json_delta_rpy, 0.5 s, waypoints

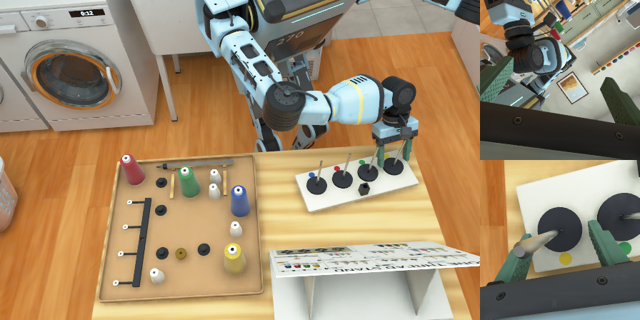R 559 38 45, 41 -9 -91, -20 -98 0, 68. L 617 184 317, -27 -89 -38, 50 -46 73, 110. Base. Camera 954 -587 1008, -52 20 -83, 44 89 -6

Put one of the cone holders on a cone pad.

{"right": {"position": {"x": -14.4, "y": -8.0, "z": 108.2}, "rotation": {"roll": -0.8, "pitch": -0.9, "yaw": 0.1}, "grip": 0.43}, "left": {"position": {"x": -0.6, "y": -0.1, "z": 0.0}}, "base": {"forward": -0.1, "left": 0.2, "turn_left": 0.0}}
